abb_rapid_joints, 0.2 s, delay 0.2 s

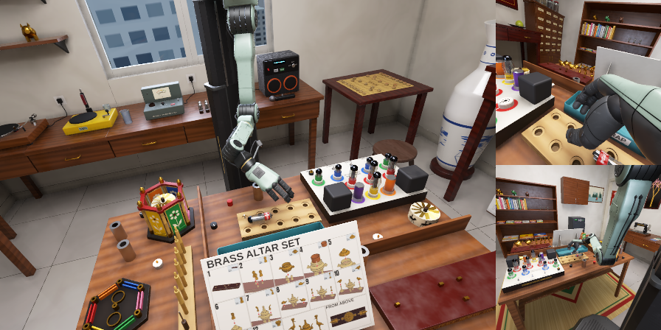R joints 45 8 89 51 -72 -37, 563 -206 127, 27 42 -87, 96 -13 23, 43, tips 20 25 148, 31 87 150, 8 87 149, -13 49 79. Torso joints 718. Base. Camera 1174 -711 818, -71 42 -56, 56 82 -10
MoveAbsJ [44.9,7.7,88.5,51.4,-71.6,-36.6], vmax, fine, tool0;
g_MoveTo 42.8;
Set_thumb [19.6,25.2,148.4];
Set_index [31.0,87.2,150.1];
Set_middle [7.7,87.0,149.5];
Set_ring [-13.4,48.6,79.4];
Set_torso [717.9];
Set_base [0.0,0.0,0.0];

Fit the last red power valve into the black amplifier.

MoveAbsJ [54.5,13.2,76.4,53.8,-71.6,-35.7], vmax, fine, tool0;
Set_thumb [18.9,24.6,148.4];
Set_index [30.9,87.4,150.1];
Set_middle [7.7,86.9,149.5];
Set_ring [-13.4,48.1,79.0];
Set_base [0.1,0.0,0.0];
